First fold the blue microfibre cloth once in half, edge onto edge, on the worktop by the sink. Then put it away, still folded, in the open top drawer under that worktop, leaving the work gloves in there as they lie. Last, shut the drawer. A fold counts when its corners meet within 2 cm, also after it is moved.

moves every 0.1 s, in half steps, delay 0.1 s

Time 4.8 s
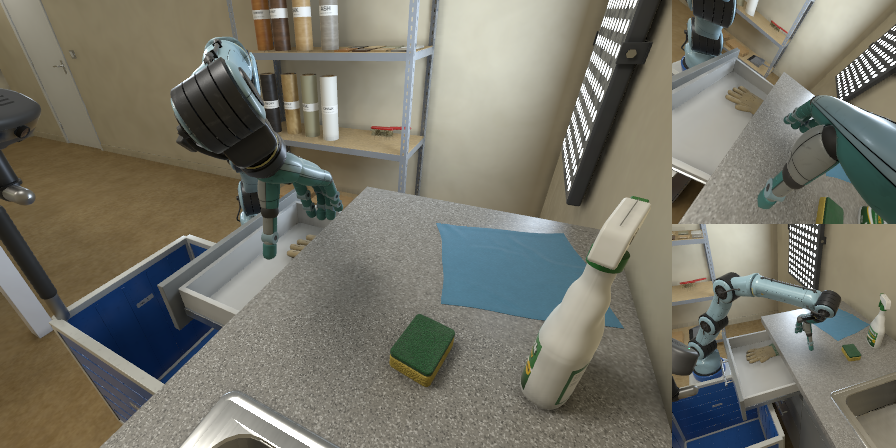C532 R481576370500600500546500589114t518487647i525624648m505625649r485625645l467623622e444525446

hold
R511500502500504500500t500503501i500496501m500496500r500496500l500497501
R530500502500508500500t500507501i500493501m500493500r500493500l500495503
R557500505500516500500t500510501i500490500m500490500r500490500l500493504
R581498508500524500500t500511500i500490500m500489500r500490500l500494503
R607498509500532500500t500511500i500490500m500489500r500489500l501494503
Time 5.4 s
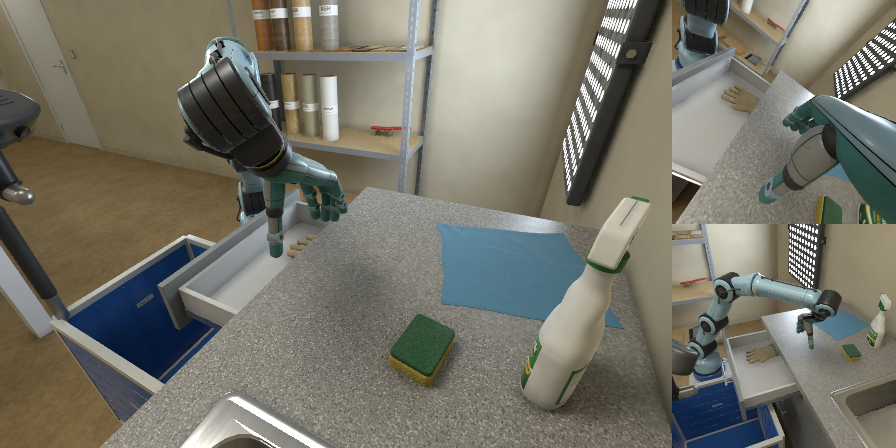C532 R484576371500600500549500587105t518494648i525616650m505618649r485618645l466618625e445525447

R625498512500538500500t500510500i500490500m500489500r500489500l500495502
R641500512500542500500t500510500i500490500m500489500r500489500l500494502
R650500515500544497500t500511500i500490500m500489500r500489500l500491502
R653500517500546497500t500510500i500489500m500489500r500489500l500490501
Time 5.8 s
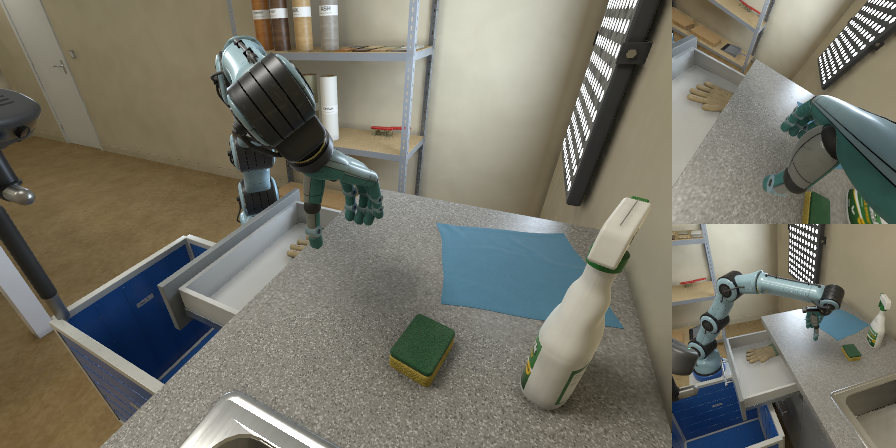C532 R505575373499600500566501575075t518509648i525602649m505602649r485602645l467608629e451525448

R653500520500546497500t500510500i500489500m500489500r500489500l500490500
R653500526500546497500t500509500i500489500m500489500r500489500l500490500
R652502530498544499500t500509500i500489500m500489500r500489500l500490500
R650504536497544497500t500509500i500494500m500495500r500495500l500490500
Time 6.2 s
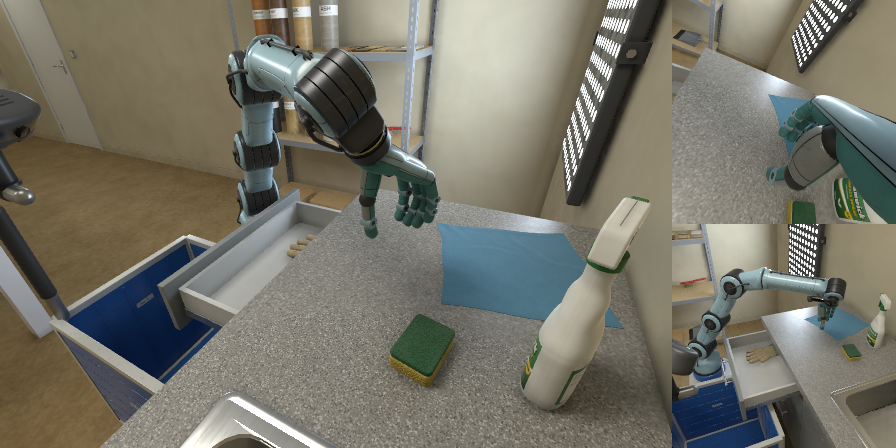C532 R525576375499600501581501559052t518519648i525590649m505590649r485590645l467596630e456525451

R649506540497542497500t500508500i500495500m500495500r500495500l500495500
R646508546498542496500t500504499i500496499l500495500
R646508552500540497500t501514497i500489498m500493499
R645510556500540497500t500501500i500499500m500499500
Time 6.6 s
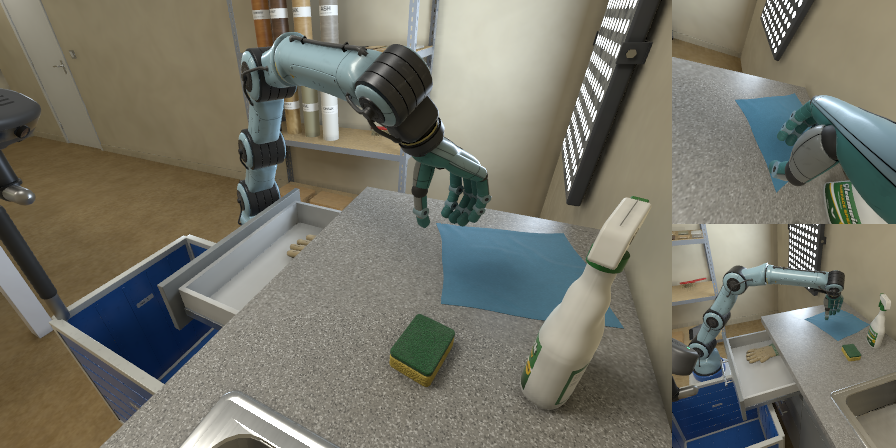C532 R550577382499600500593501537034t518529648i525580649m505582649r485582645l467586630e465524457

R644510560500538497500t500506499i500498500m500498500
R641512563498538499500t499495501i500505501m500502500
R639512566498536499500
R639514569497536497500
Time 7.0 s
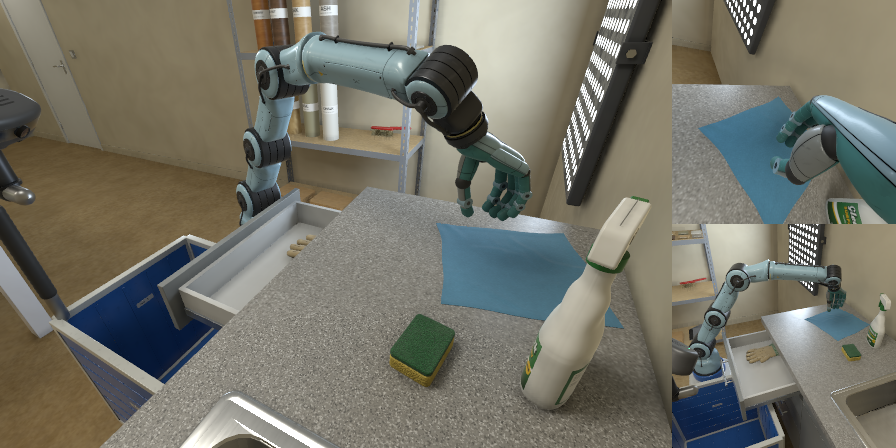C532 R572578391499600501598501518028t518534647i525579649m505580649r485582645l467585630e472525462

R638514571497536497500
R638516571497536497500
R638518571500536497500
R633526564500536497500
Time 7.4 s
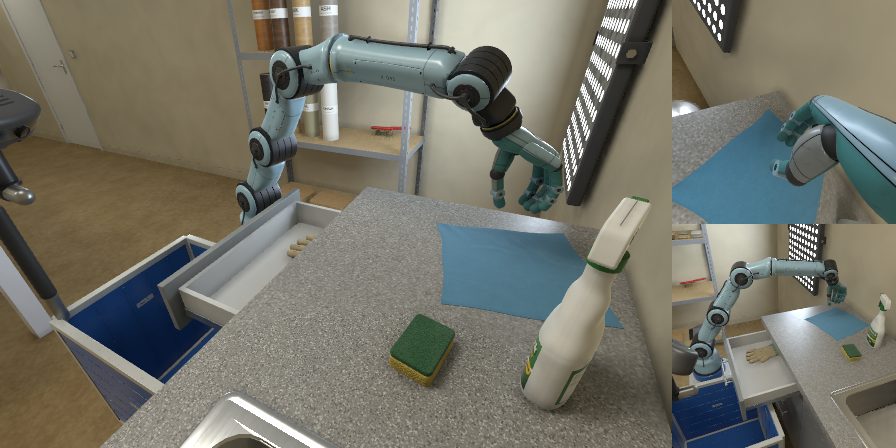C532 R590580400499600500600501501032t518531648i525581649m505581649r485582645l467585630e478526467

R628536554500532497500
R613546535498526499500
R595560517498520499500
R572562502498514499500
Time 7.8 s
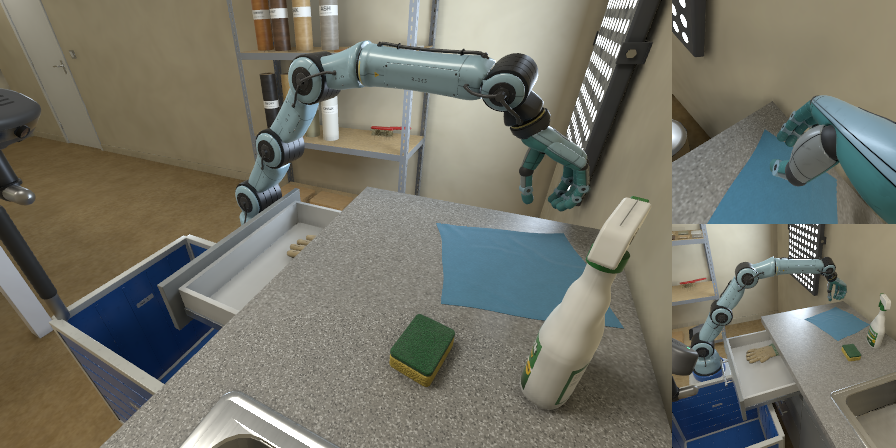C532 R610585409499600500599501484032t518531648i525581649m505581649r485582645l467585630e489530470

R555556495
R537542495
R521524497498502499500
R508512499
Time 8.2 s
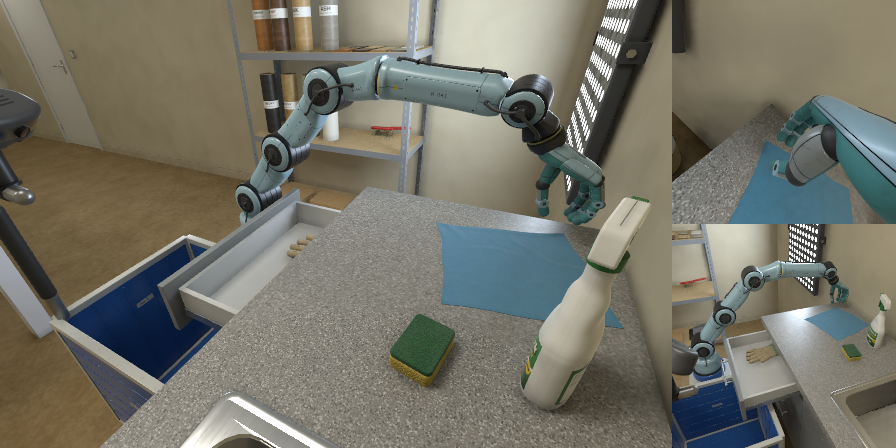C532 R620593409500600500597500478032t518531648i525581649m505581649r485582645l467585630e497536468

hold
hold
R500502500
R500514497
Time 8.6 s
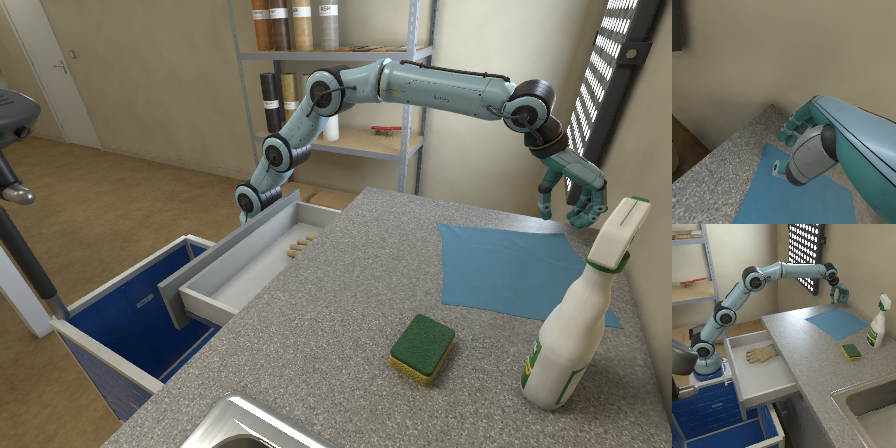C532 R621595409500600500597500477032t518531648i525581649m505581649r485582645l467585630e497537468

R501528496
R500540494
R501546496
R500542497
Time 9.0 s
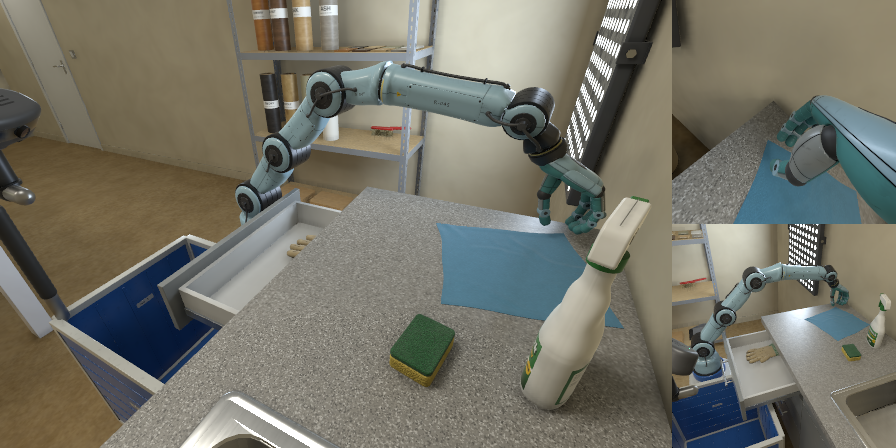C532 R621599409500600500597500477032t518531648i525581649m505581649r485582645l467585630e498537468

R500538497
R498536499
R498532499
R500524500
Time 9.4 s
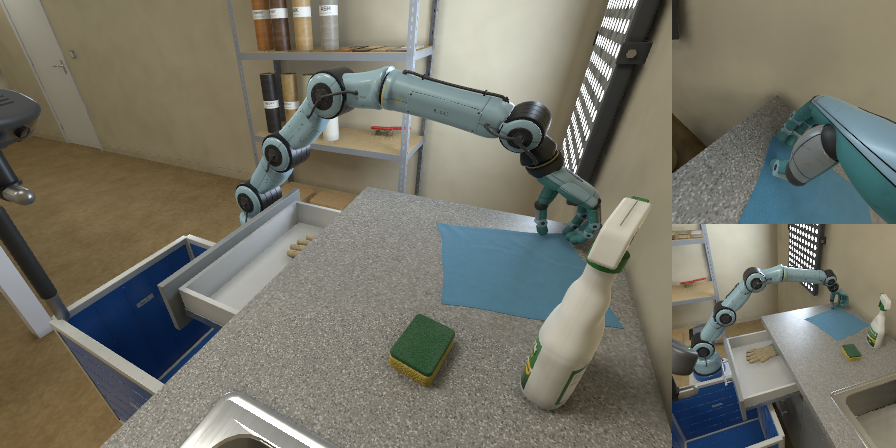C532 R621605408500600500597500477032t518531648i525581649m505581649r485582645l467585630e498538467

hold
Ri500501500
hold
Rt501499500
Rt501499501
Rt501500501i500500501m500499501r500498500l500498500
R497512500t500503500i500497500m500496500r500495500l500495500
R493510502t500505500i500496500r500495500l500495500
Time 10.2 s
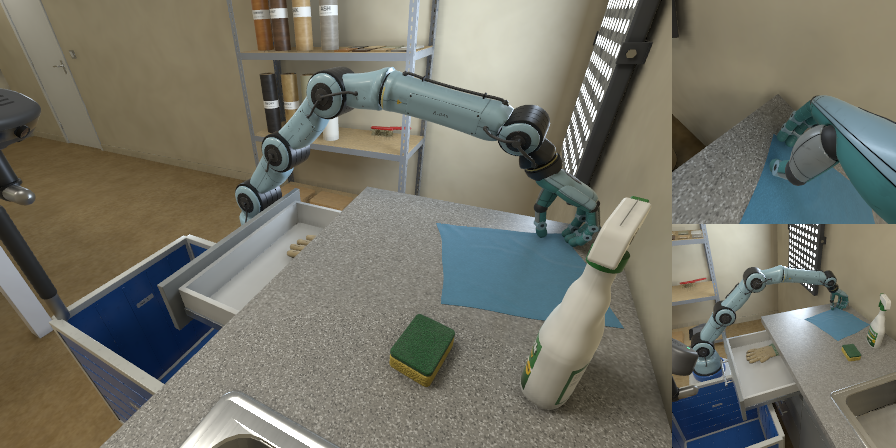C532 R621606408500600499597500477032t518531648i525580649m505580649r485581645l467584630e498538467

R490510502i500495500m500495500r500495500l500495500
R489510504t500504500i500496500m500496500r500495500l500495500
R490510502t500504500i500495500m500496500r500495500l500495500
R489510504t500504500i500495500m500495500r500495500l500495500
